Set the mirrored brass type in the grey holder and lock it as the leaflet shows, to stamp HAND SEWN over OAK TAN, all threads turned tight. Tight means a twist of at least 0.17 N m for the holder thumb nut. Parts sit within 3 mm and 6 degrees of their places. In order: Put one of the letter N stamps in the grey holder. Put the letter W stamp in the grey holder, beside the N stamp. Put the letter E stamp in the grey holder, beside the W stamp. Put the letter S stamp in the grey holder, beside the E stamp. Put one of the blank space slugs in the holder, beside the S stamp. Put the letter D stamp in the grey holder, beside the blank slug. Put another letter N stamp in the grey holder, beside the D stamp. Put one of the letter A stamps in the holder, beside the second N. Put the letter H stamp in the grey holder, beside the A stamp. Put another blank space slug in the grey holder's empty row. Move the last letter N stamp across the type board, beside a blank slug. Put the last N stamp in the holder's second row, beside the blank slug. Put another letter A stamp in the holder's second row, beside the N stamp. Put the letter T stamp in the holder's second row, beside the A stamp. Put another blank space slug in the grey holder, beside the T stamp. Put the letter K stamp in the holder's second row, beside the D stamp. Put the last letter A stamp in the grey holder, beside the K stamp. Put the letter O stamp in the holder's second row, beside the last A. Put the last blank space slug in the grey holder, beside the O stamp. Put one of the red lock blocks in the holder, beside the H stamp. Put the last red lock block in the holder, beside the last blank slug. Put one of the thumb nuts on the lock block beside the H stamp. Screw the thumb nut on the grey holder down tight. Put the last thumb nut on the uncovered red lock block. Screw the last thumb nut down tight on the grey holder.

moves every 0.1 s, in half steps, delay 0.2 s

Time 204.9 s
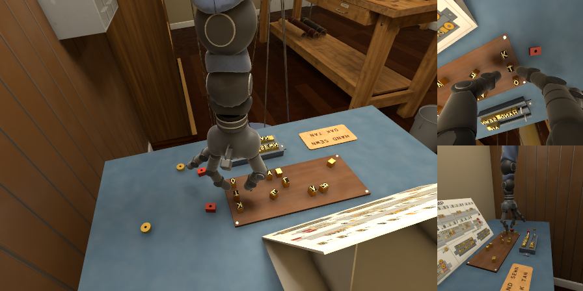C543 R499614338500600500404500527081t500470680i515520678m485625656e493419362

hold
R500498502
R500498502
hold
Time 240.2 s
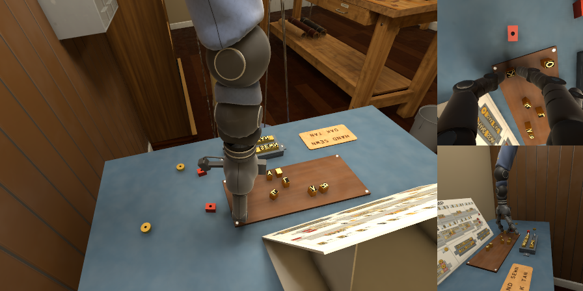C543 R502622327500600500516500599072t500478677i515520678m485625656e480432363

Rt500503500i500496500
Rt500504499i500495499
Rt500506498i500493499
Rt500507498i500491498
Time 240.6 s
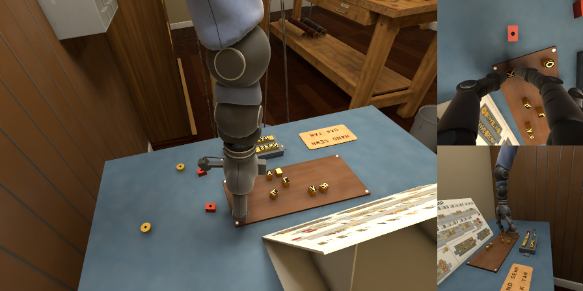C543 R502622327500600500516500599066t500482677i515517679m485625656e480432363

Rt500508497i500490497
Rt500508496i500488495
Ri500487494
hold
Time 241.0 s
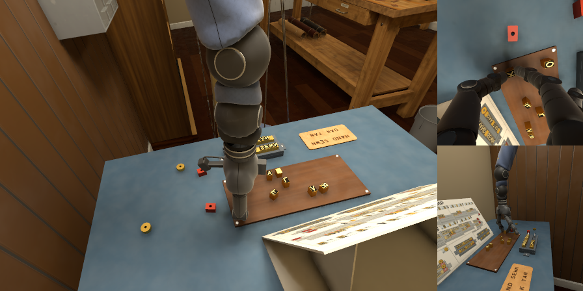C543 R502621327500600500516500599065t500484677i515516679m485625656e480432363

hold
R500494502500498500500
R502490500500496500500
R508490499500490500500
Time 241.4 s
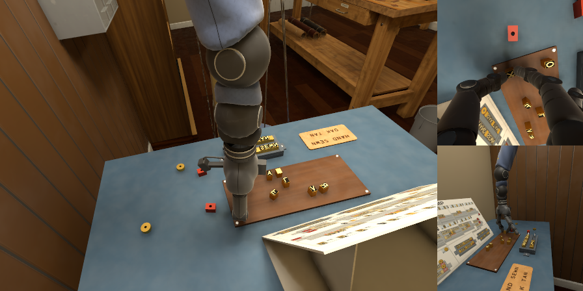C543 R502622327500600500516500599064t500484676i515516678m485625656e480432363

R515492496500482500500
R525494491498470500500
R532496486498462500500
R527500489500464500500
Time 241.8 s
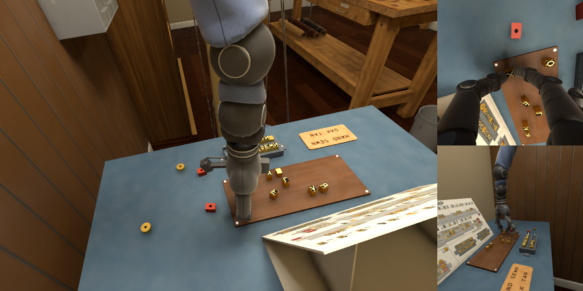C543 R504621326500600501508500600064t500484676i515516678m485625656e480432363

R521502492500474500500
R510502497500486500500
R502500500
R500498502
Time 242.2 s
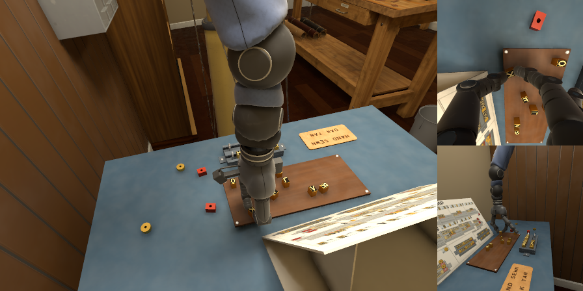C543 R510621323500600500483500599064t500484676i515516678m485625656e481434362

hold
hold
Rt500493500i500507500
Rt500489500i500511500
